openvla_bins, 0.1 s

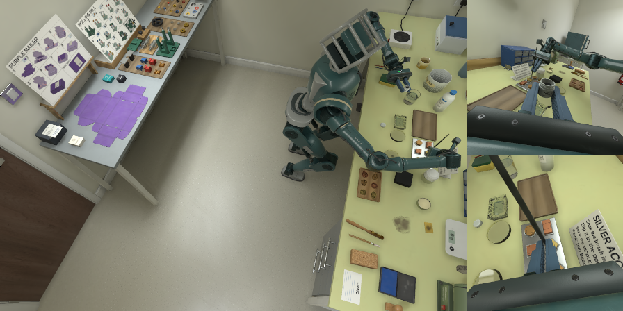R 1017 -29 1397, 29 -25 92, 94 26 -23, 5. L 923 -356 1475, 12 90 -42, -99 14 2, 24. Base. Camera 2184, -8 -47 -88

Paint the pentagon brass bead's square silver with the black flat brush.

132 128 128 128 128 128 1 128 128 128 128 128 128 0 128 128 128
